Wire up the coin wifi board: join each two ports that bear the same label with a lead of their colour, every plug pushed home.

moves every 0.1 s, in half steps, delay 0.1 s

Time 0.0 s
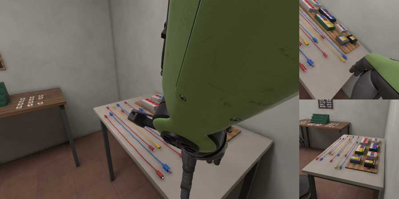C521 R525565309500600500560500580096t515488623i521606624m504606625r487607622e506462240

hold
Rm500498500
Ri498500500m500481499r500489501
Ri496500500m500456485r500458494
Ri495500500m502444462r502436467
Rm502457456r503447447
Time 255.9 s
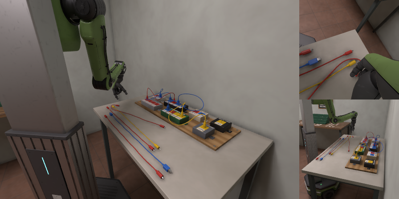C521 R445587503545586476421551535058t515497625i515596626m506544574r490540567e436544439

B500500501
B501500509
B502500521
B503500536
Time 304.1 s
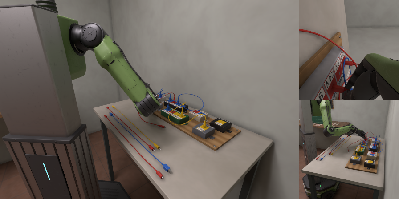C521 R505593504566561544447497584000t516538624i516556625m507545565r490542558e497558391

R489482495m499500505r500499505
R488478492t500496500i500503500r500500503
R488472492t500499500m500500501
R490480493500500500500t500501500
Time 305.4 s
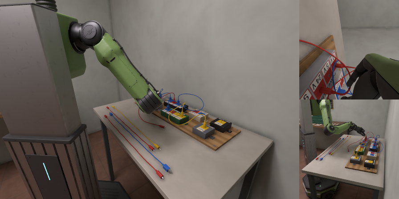C521 R502584502566560544446498584013t515527624i516566625m507544574r490540566e499554390

R497444501i499500500e508452501
R497450501e504454500
R500458500e500456500
R502458501e500456500
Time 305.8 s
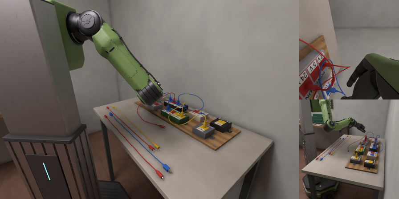C521 R502572502567560544446498584013t515527624i515566625m507544574r490540566e500543390

R500456500e502456501
R499460502e500460500
R500462500e498460499
R500458500e500456500
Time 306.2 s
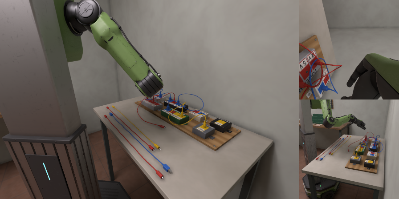C521 R502563502567560544446498584013t515527624i515566625m507544574r490540566e500534390

R500456500e500456500
R499458502e500458500
R499458502e500458500
R500458500e500458500
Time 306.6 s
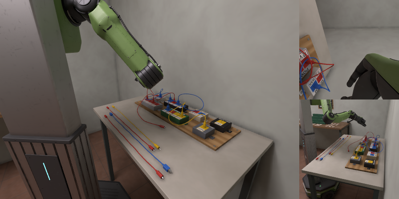C521 R502554502567560544446498584013t515527624i515566625m507544574r490540566e500525390

R500466500e496460498
R500478500e492472499
hold
hold
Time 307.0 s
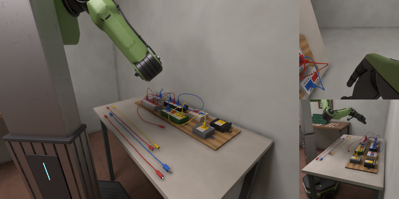C521 R502549502567560544446498584013t515527624i515566625m507544574r490540566e499519390

hold
hold
hold
R493520481487498490500
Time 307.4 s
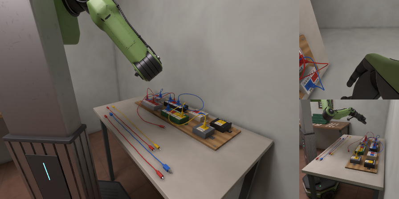C521 R502549502567560544446498584013t515527624i515566625m507544574r490540566e499519390

R489542462472496479500
R487556446458494468500
R488560440446488464500
R491558437440484464500
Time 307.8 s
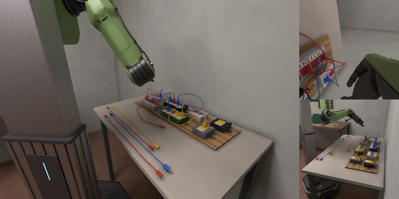C521 R500560492577556531445532577013t515527624i515566625m507544574r490540566e489526388

R498554437438480467500
R505548436435478473500
R510546434434478477500
R515542432434476481500
